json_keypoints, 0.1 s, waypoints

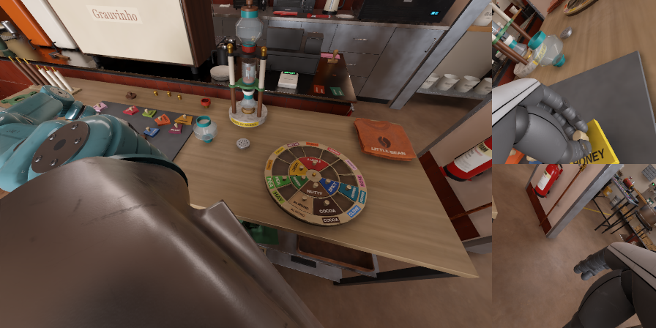R 328 -459 202, 0 0 -100, 94 -34 0, 96, tips 15 -12 123, 21 106 124, 4 106 125. L 41 713 60, 0 0 -100, -95 32 0, 8, tips 16 -35 124, 23 -58 125, 6 -57 125. Base. Head 52 52. Camera 113 59 521, 39 49 -78, 78 -62 0
{"right": {"points": [327.9, -459.4, 322.4, 273.1, -439.6, 202.5, 382.1, -479.3, 202.3], "thumb": [15.0, -12.0, 123.1], "index": [21.2, 105.6, 124.3], "middle": [4.1, 106.3, 125.3]}, "left": {"points": [41.0, 712.6, 180.3, 28.0, 717.4, 60.3, 54.2, 708.7, 60.3], "thumb": [15.5, -34.8, 124.0], "index": [23.5, -57.6, 125.1], "middle": [6.2, -57.2, 125.1]}, "base": [0.0, 0.0, 0.000], "head": [0.902, 0.901]}

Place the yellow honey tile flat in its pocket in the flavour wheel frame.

{"right": {"points": [327.7, -459.6, 321.8, 272.9, -439.7, 202.0, 381.9, -479.4, 201.7]}, "left": {"points": [59.9, 678.5, 203.3, 50.9, 682.9, 83.3, 69.2, 675.0, 83.3], "thumb": [16.2, -40.5, 122.5], "index": [22.6, -53.8, 123.2], "middle": [6.2, -53.4, 123.2]}, "base": [0.1, -0.1, 0.000], "head": [0.898, 0.901]}
